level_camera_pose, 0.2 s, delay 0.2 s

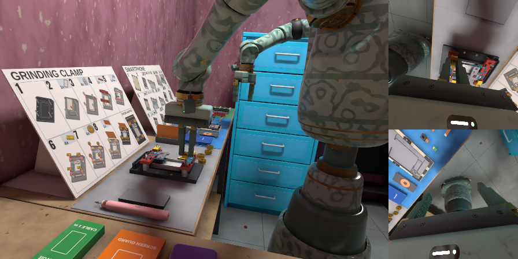R 236 160 1166, 0 100 0, 70 0 71, 110. L -5 230 615, 0 100 0, -98 0 22, 13. Base. Camera 310, 2 27 96, 100 -7 0
R559540542500600500570500571110 L499557404500600500402500522013 B500500500

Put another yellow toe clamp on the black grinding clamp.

L499559404500600499403500523008
